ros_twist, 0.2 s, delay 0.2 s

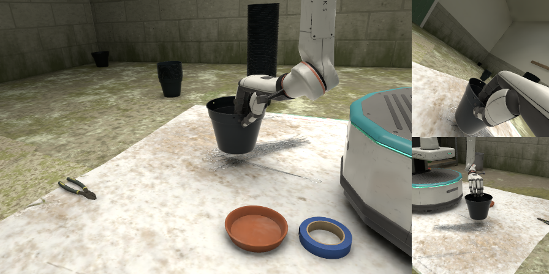R 602 -1 200, 37 -29 -88, 69 -55 47, 0, tips 22 56 176, 30 77 178, 6 74 176, -18 72 173, -39 78 155. Camera 355 817 503, 39 -84 -39, -92 -40 -5

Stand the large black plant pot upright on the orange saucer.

twist: {linear: {x: -0.088, y: 0.211, z: 0.000}, angular: {x: 0.01, y: -0.05, z: 0.18}}
gripper: {position: 0.000}
thumb: {thumb_x: 0.000, thumb_y: 0.000, thumb_z: 0.000}
index: {index_x: 0.000, index_y: 0.000, index_z: 0.000}
middle: {middle_x: 0.000, middle_y: 0.000, middle_z: 0.000}
ring: {ring_x: 0.000, ring_y: 0.000, ring_z: 0.000}
little: {little_x: 0.000, little_y: 0.000, little_z: 0.000}
